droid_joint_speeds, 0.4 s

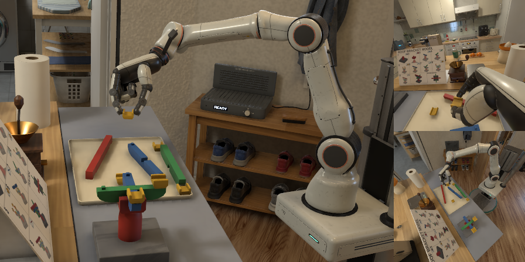R joints 47 17 89 36 74 -55, 621 -274 167, 24 62 -75, 93 -36 0, 13, tips 22 43 176, 21 91 178, 9 64 89, -15 61 79, -31 60 72. Torso joints 405. Base. Camera 1127 1222 709, -41 -84 -35, -91 41 7

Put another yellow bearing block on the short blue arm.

[-0.37, -0.19, 0.12, 0.03, -0.19, 0.29, 1.00, 0.000, 0.000, 0.000, 0.000, 0.000, 0.000, 0.000, 0.000, 0.000, 0.000, 0.000, 0.000, 0.000, 0.000, 0.000, 0.000, 0.000, 0.000, 0.000]
